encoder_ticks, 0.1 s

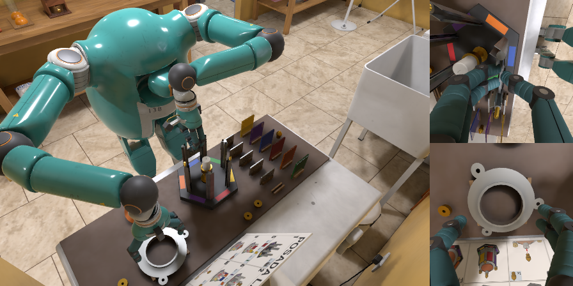R joints 86 65 -70 85 93 -87 -52, 536 -286 87, -1 1 -100, 0 100 1, 103, tips 0 -61 145, 12 60 147, -12 60 147. L joints 105 31 -72 109 -89 91 -80, 363 -42 141, 10 0 -100, -100 0 -10, 0, tips 0 7 145, 12 -8 146, -12 -8 146. Torso joints 468. Base. Camera 847 -362 777, -51 44 -74, 65 76 0
3031,2790,1248,3012,3109,1061,1460,103,0,-61,145,12,60,147,-12,60,147,3241,2403,1232,3290,1035,3085,1140,0,0,7,145,12,-8,146,-12,-8,146,468,0,0,2048

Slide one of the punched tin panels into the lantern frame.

3031,2790,1248,3012,3109,1061,1460,104,0,-61,146,12,60,147,-12,60,147,3201,2390,1194,3298,980,3054,1150,0,0,-21,126,12,15,134,-12,14,134,468,0,0,2048
